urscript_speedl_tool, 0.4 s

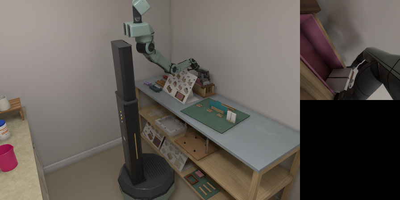R 537 934 2134, 24 85 -47, 89 0 45, 49, tips 19 10 149, 19 102 150, 8 54 76, -14 51 68. Base. Camera 1080, -2 47 88, 100 5 0

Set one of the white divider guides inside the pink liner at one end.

speedl(in_tool([0.023, 0.000, 0.039, 0.00, 0.01, 0.00]), a=5)
rq_move(181)
set_thumb([0.000, 0.000, 0.000])
set_index([0.000, 0.000, 0.000])
set_middle([0.000, 0.000, 0.000])
set_ring([0.000, 0.000, 0.000])
set_base([0.000, 0.000, 0.000])
